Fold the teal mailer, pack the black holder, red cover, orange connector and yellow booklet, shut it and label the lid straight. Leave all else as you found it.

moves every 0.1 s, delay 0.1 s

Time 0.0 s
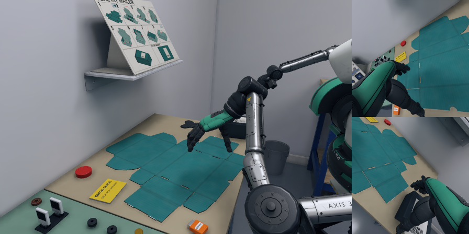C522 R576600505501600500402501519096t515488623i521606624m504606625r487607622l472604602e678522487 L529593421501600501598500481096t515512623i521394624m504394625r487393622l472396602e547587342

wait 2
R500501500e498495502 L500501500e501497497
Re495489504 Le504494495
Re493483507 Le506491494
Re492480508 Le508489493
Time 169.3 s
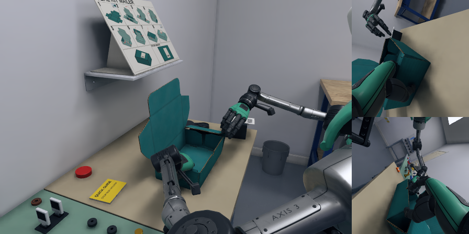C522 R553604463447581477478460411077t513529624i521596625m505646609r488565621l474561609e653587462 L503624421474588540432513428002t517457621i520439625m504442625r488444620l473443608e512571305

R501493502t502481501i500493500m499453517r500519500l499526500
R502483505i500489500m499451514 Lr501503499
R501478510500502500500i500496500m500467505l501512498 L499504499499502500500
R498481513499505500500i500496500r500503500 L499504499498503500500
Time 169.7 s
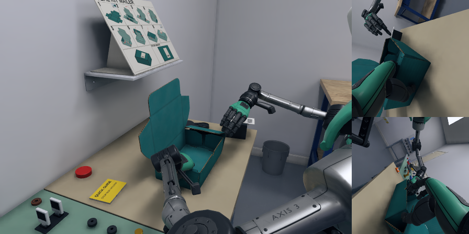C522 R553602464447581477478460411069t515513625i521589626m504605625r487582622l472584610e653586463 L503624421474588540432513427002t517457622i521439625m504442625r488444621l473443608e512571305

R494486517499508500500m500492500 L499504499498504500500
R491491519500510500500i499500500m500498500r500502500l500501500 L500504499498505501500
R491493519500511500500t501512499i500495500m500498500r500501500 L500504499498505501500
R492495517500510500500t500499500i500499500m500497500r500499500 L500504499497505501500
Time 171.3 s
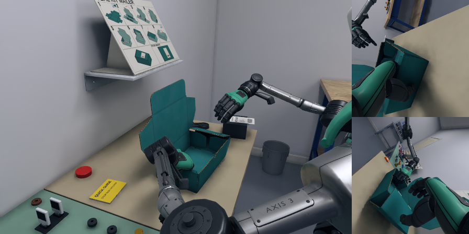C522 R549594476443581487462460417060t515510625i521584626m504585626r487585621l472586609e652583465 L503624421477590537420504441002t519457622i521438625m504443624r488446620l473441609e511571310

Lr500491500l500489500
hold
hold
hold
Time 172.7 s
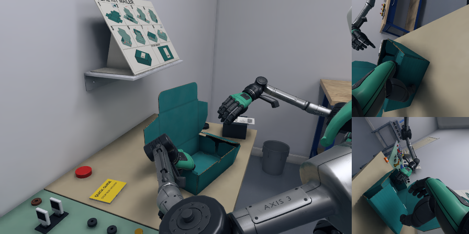C522 R552596474441580487460457419060t515510625i521584626m504585626r487585621l472587609e658585463 L504624421478590537415500448002t517457621i521438625m504442625r488433621l472426609e510571312

R507502497498501501500 L503504497497505501500
R506503497498501501500 L502504497498505501500
R504501498 L502504498
hold
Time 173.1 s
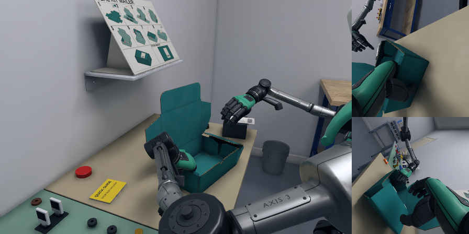C522 R555596472440578486460455420060t515510625i521584626m504585626r487585621l472587609e662586462 L505624420479591536412498453002t518457621i521438625m504443624r488433621l472426609e510571313

hold
hold
R500513502497499503500e500504497
R501525504494497506500
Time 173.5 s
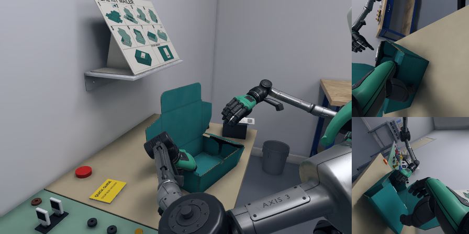C522 R556597472439578486460454421060t515510625i521584626m504585626r487585621l472587609e662586462 L505624420479591536411498454002t518457621i521438625m504443624r488433621l472426609e510571313

R500533503491496508500
R498530501491496508500
R494528495492496507500
R490522490494496506500
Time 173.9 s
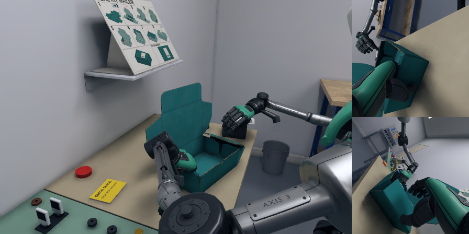C522 R555609472433569473470441425060t515510625i521584626m504585626r487585621l472587609e658593457 L505624420479591536411498454002t518457621i521438625m504443624r488433621l472426609e510571313

R486510484
R483498480501500498500
R481494480507504493500
R482496482511507490500
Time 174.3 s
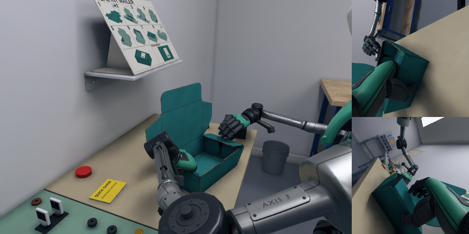C522 R549612465432567470472439426061t515509625i521584626m504585626r487585621l472587609e655595455 L505624420479591536411498454002t518457621i521438625m504443624r488433621l472426609e510571313

R485501484513508489500e509491508
R488504487512508489500
R493503493508506493500
R497501497
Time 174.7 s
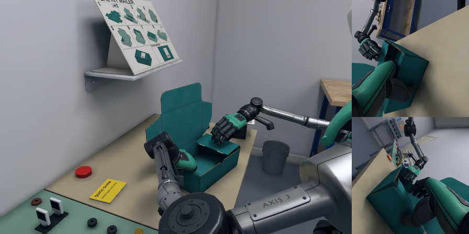C522 R544613461440579488458456421061t515508625i521584626m504585626r487585621l472587609e657592457 L505624420479591536411498454002t518457621i521438625m504443624r488433621l472426609e510571313

R499500500t500502500
hold
hold
R499502500501500499500t500500499i500495500m500494500r500494500l500494500
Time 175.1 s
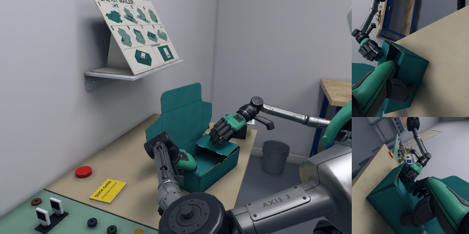C522 R544613461441581492455459421061t515508625i521584626m504585626r487585621l472587609e658592458 L505624420479591536411498454002t518457621i521438625m504443624r488433621l472426609e510571313

R499505500502501498500t500499500i500489500m500489500r500489500l500488500
R498506500503502497500i500488500m500488500r500489500l500489500
R499507500503502497500t500510500i500499499m500501499r500498500l500499500
R499507501504502497500t501513500i500505500
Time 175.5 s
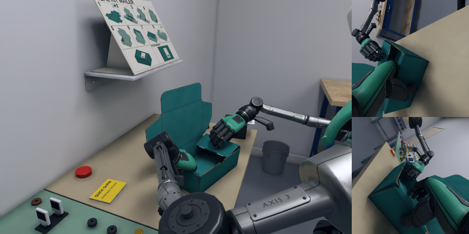C522 R543615461444583495452463420052t515506624i521574626m504573626r487574622l472575609e658592458 L505624420479591536411498454002t518457621i521438625m504443624r488433621l472426609e510571313

R499507501504503496500t501515499i500502499m500502499r500499500l501500500
R499507501504503496500t501509500i500495500m500498500l500497500
R499507501504503496500i500492499m500496500r500496500
R500507501505503496500t501505499i500492499m500496500r500497500l500497500
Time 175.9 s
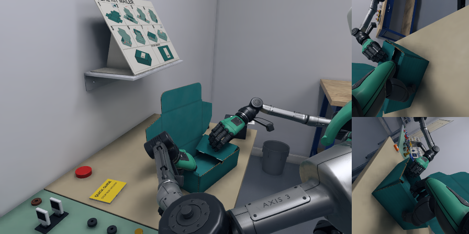C522 R544618461449586503447471420042t515519624i521575625m504576625r488573622l472575609e658590459 L505624420479591536411498454002t518457621i521438625m504443624r488433621l472426609e510571313

R499506501505503496500t501507499i500493499m500496500r500496500l500496500
R499506501505503496500t501508499i500494500m500496500
R499506501504503496500t501509499i500495500m500496500r500497500l500497500
R499506501503503495500t501510499i500495500m500496500r500497500l500497500
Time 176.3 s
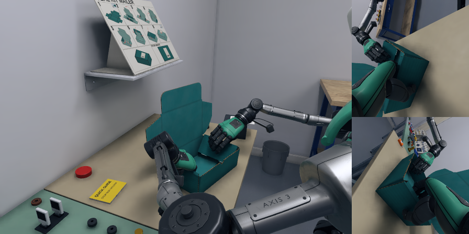C522 R544620462454588511442479421031t515524624i521569625m504571625r488569622l472571609e658589460 L505624420479591536411498454002t518457621i521438625m504443624r488433621l472426609e510571313

R498507501502503494500t501510498i500494499m500496499r500497500l500496500
R497507501502502493500t501510498m500496499r500496500l500496500
R497506501502502493500t501511497i500495499m500496499l500497500
Rt501507499i500498500m500498500r500497500l500498500
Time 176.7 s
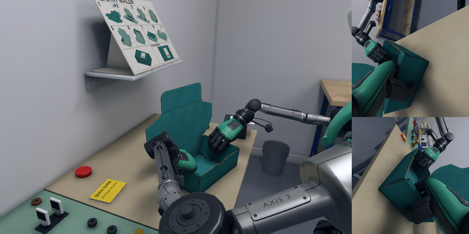C522 R544623463461591515438486422022t515529623i521564624m504566624r488565622l472567609e656589461 L505624420479591536411498454002t518457622i521438625m504443624r488433621l472426609e510571313

R498502499t501502501i500500501m500500501
Rt501499501i500502501
Rt501499501i500502501m500501501
Rt500499500i500502500m500501500
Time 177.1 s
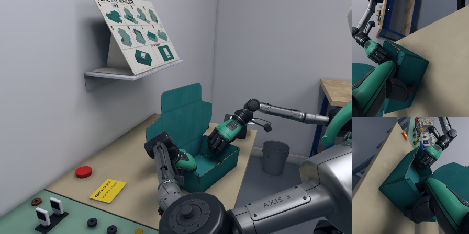C522 R543623463464592516437488423023t515527624i521565625m504566625r488563622l472566609e655588461 L505624420479591536411498454002t518457622i521438625m504443624r488433621l472426609e510571313

Rt500499500i500502500m500501500
Rt500504499i500496499m500499500
R500501501500500499500t502517495i499489497m500496499
R501501502t502524492i499486496m500494498
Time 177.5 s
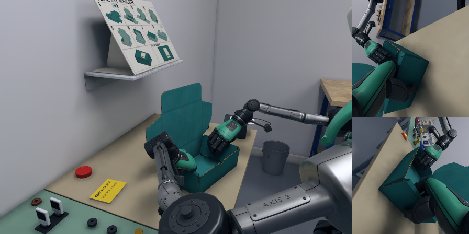C522 R543623463464592516438488423025t515526624i521566625m504566625r488563622l472566609e655588461 L505624420479591536411498454002t518457621i521438625m504443624r488433621l472426609e510571313

R501500502t503525492i499487496m500493498l500499500
R501499500500500500500t502522492i500491497m500495499r500497500l500497500
R500499500t502521492i500491497m500496499r500496500l500496500
R500499500t502522491i500489496m500495499r500496500l500496500
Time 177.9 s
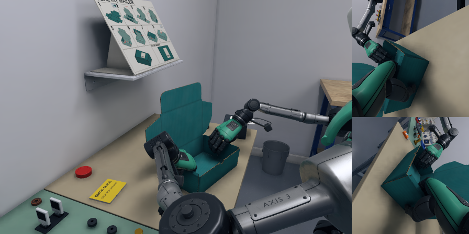C522 R544624464465592516437489423007t515536622i521558623m504559623r488561622l472564609e655588461 L505624420479591536411498454002t518458622i521438625m504443624r488433621l472426609e510571313

R500499501501500500500i499488496m500495499r500497500l501497500
Rt503522490i499487495m500494498r500497500l501497500
R500499501t503524489i499485494m501492497r500497500l500497500
Rt503525489r501495498
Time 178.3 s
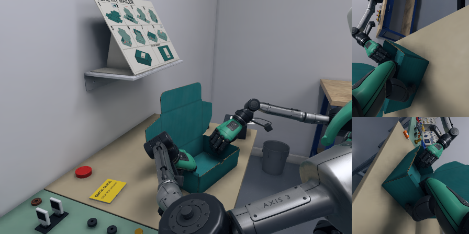C522 R545624465465592517437490423004t515538622i520557623m504557623r487558622l472559610e655588461 L505624420479591536411498454002t518457622i521438625m504443624r488433621l472426609e510571313

Rt503527488i500484494m501491497r501494497l500497499
R500500501t504528487i500483493m500490496l501497499
hold
R500501501500501500500
R500502502
R500503502
R500505501
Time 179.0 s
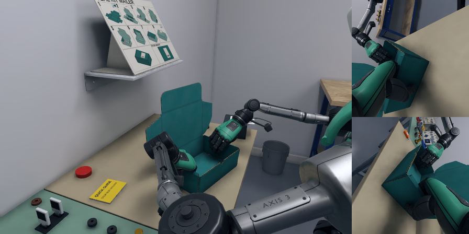C522 R545624465465592517437490423003t515538622i520556624m504557624r488557621l472558609e655588461 L505624420479591536411498454002t518457622i521438625m504443624r488433621l472426609e510571313

R500507501
R500508501t503528486m501490495r500496498
R500509501
hold
hold
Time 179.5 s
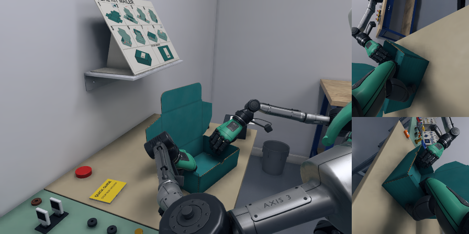C522 R545624465464592517437490423003t514538622i519556624m504556623r487557621l472558609e656588461 L506624420479591536411498454002t518457622i521438625m504443624r488433621l472426609e510571313

R500509502
Ri500484493m500489494
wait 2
L501503500t500483492i500512496m500505498
L501502501t500497499i500502500m500501500
L502501502t500501500i500499500m500499500r500499500l500499500
L502500502t500501500i500499500m500498500r500498500l500498500
L501499503500499500500t500501500i500498500m500498500r500497500l500497500
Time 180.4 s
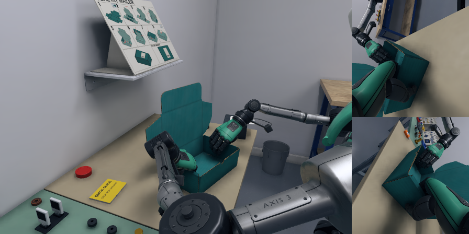C522 R545624465464592517437490423003t514538622i519556624m504556623r487557621l472558609e656588461 L506624420479591536411497454007t518461622i521437626m504442625r488432621l472426609e510571314

L500498503501497499500t500500499i500498500m500497500r500497500l500497500
L500498502502493498500t499507500i500495499m500493500r500494500l500495500e499497493
L500498501504489497500t497510501i500495499r500497500l500497500
L500498500505487496500t496511501i500496499m500495500r500499500l500500499
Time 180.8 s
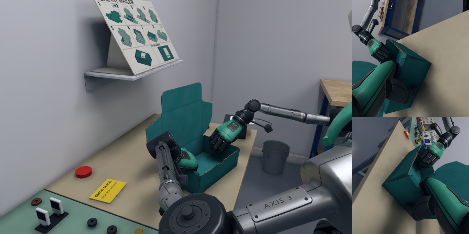C522 R545625465464592517437490423003t514538622i519556624m504556623r487557621l472558609e656588461 L506623420478591536414500448018t518466623i521431625m503436625r488427621l473421609e510571313

Rt504527487i501484494m500488494l502498499 L500499500505487496500t498506501r500503500l500503500
L500499500505487496500t499502501m501499500r500504500l500504500
L500499500505487496500r500504500l500504500
L499499501503492497500r500503500l500504500
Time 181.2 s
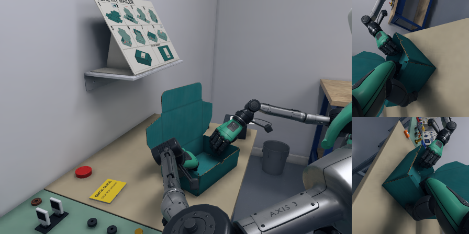C522 R545624465464592517437490423003t514538622i520556624m503556623r487557621l473558609e656588461 L507622420476589538426508434030t515474624i521428625m504431625r488430621l473424609e511570307

L499500501i500502500m500502500l500504500
Ll500504500
L499501501500500500500i500502501
Ri500485493m502488493l500499500 Lm500503500
Lt500495500i500498500m500501499r500504500l500505500
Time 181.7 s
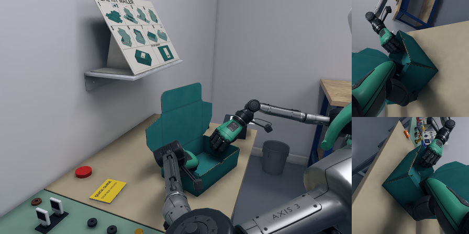C522 R545624465464592517437490423003t514538622i520556624m503556623r487557621l472558609e656588461 L507622420476589539429511430029t515474625i521429626m504432626r488432621l473430609e511570305

L499500501
Rt503527488i499486494m501487493l501498499 L499499501499499501500t500495500r500504500l500505500
L499498501t500496500m500501500r500499500l500505500
L499498501t500496500m500501500r500499500l500504500
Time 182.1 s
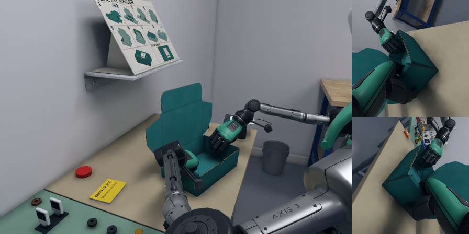C522 R545624465464592517437490423003t514538622i520556624m503556623r487557621l472558609e656588461 L507621420475589538430510430024t515468625i521427625m504431625r488434622l473436609e511570305

L499499500t500496500m500501500l500504500
L499499501t500496500m500501500l500504500
Lt500494498i500503500m500503499r500501500l500494500
L499500501t502481492i500510498m500507497r500503499
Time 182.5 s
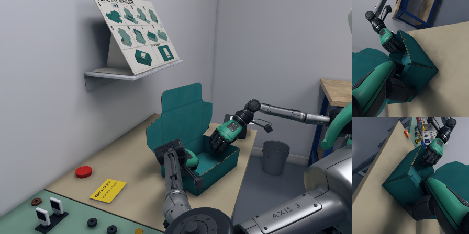C522 R545625465464592517437490423003t514538622i520556624m503556623r487557621l472558609e656588461 L507621420475589538430510430022t515466625i521427625m504430626r488433622l473439609e511570305

Lt504469485i500517496m500511496r500505499
L500501501499500500500t505468483i500516495m500511496r500506498l500499500
L501502503499500499500t505472486r500506498l500502500
Rm502487493l499500500 L502503504498500498500m500507498r500506498
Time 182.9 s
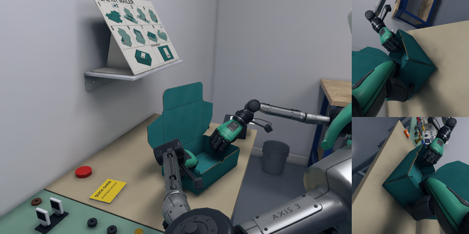C522 R545624465464592518437490423003t514538623i520556624m503556623r487557621l473557608e656588461 L506621419474589537430509429004t515456621i521438623m504437623r488437621l473433609e511570305

L502505504497500497500i499509497
L502506504497500497500l500501500
L502506504497499497500r501505499l500501500
L502505503497499497500l500501500
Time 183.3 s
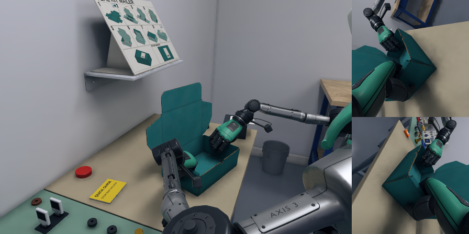C522 R545625465464592518437490423003t514538623i520556624m502556623r487557621l472558609e656588461 L506622420477591534430508429004t515457622i521438623m504438624r487438620l473435609e511570306

L502507503496500497500
L502509503496500497500
Ri500487495m503487492l501498500 L502510503496500497500r500505498
L502512503496500497500
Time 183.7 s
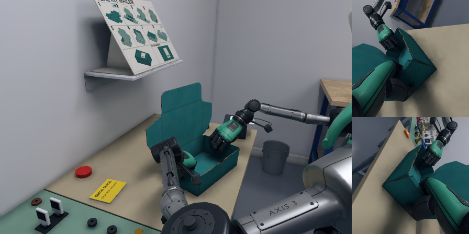C522 R545625465464592518437491423003t514538623i520556624m503556623r487557621l471558609e655588461 L506623420479593530431508428004t514457622i520438623m504438624r488438621l473436609e510570308

R500509500 L501513503496500497500t505473485i500510497r500503499
Lr500502500
Rt504528487i500488495m497486491
hold
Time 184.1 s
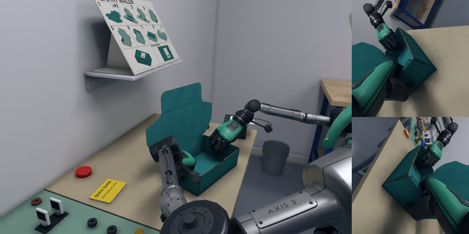C522 R545624465464592518437490423003t514537623i520555624m507556623r487557621l472558609e655588461 L506623419481594528431507428003t514456621i521438623m504438624r487437621l473436609e510570309

hold
Rt507528487m504487492l501498499 Lr501504499
hold
hold
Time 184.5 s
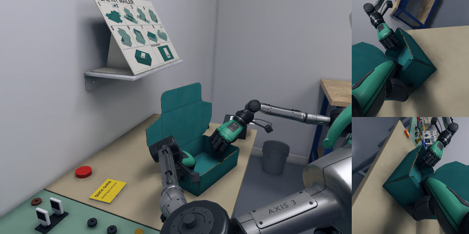C522 R545625465464592518437491423003t513538623i521556624m504556622r487557621l472558609e656588461 L506623419481594528431507428003t514456621i521438623m504437624r488437621l473436609e510570309

Lt504480490i500508497m501505498r500503499
Lt501493497i500503499m500502499r500501500
Lt500501500i500499500m500499500r500499500l500499500
L502511503498500499500t500501500r500498500l500498500
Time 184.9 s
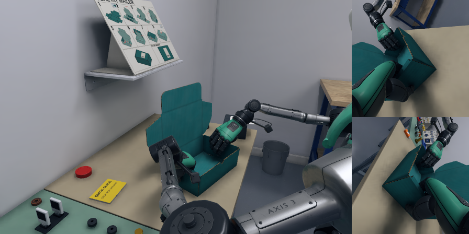C522 R545625465464592518437491423003t513538623i521556624m506556622r487557621l472558609e656588461 L506624419481594527431507428005t513457621i521438623m504437624r488437621l473436609e510571309

Lt501500499i500498500m500498500r500497500l500497500
Rt506527487m499486491 Lt501500499i500498500m500497500r500497500l500497500
Lt501499499i500498500r500499500
L500500501t501498499
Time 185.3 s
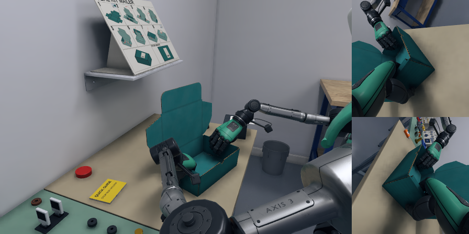C522 R545625465464592518437490423003t514538622i521556624m507556622r487557621l472558609e656588461 L507626420482595526431507428013t512462622i521434624m504434624r488434621l473432609e510571310

L500499501t502497499
L499497501
L499497501t502496499
Rt507527487i499489495m498485491l501499500 L499496501
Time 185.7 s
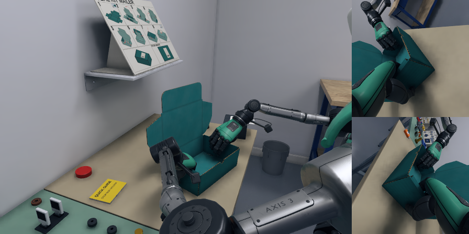C522 R545625465464592518437490423003t514538622i521556624m507556622r487557621l473557609e656588461 L506625420482595526431507428014t513461622i521433624m504433624r488434621l473432609e510571310

L500497501t502507503i500495502m500498502
L500497501t502503501i500498501m500499501l499501500
Lt502497499i500502500m500501500
Lt500508501i500504500m500503500r500500501l500499500
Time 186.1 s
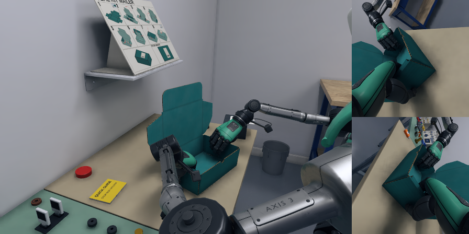C522 R545625465464592518437490423003t514538622i521556624m507556622r487556621l473557609e656588461 L507624420482595526431507428019t515464623i521430625m504431625r488433621l473432609e510571310

Lr500500501
Lr499500500l500499500
Li500503501m501502500r500500499
Li500503500
